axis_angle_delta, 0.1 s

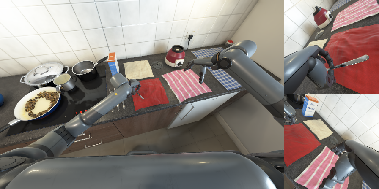R 535 -321 1119, -1 1 -100, 90 43 0, 96, tips 17 -13 122, 29 106 123, 6 107 125, -18 107 121. L 548 32 952, 0 -1 -100, -83 56 -1, 0, tips 16 -36 107, 25 -53 109, 6 -44 65, -13 -41 58. Base. Head -2 55. Camera 122 -3 1520, 57 -2 -82, -3 -100 0

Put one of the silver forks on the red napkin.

right position: 0.0 0.0 0.0; thumb: 0.0 0.0 0.0; index: 0.0 0.0 0.0; middle: 0.0 0.0 0.0; ring: 0.0 0.0 0.0
left position: -0.1 -1.5 0.0; rotation: 0.06 0.00 1.00 9.0; gripper: 0.0; thumb: 0.1 -0.4 -0.1; index: 0.0 0.4 -0.2; middle: 0.0 0.0 0.0; ring: 0.0 0.0 0.0
base: 0.0 0.0 0.0
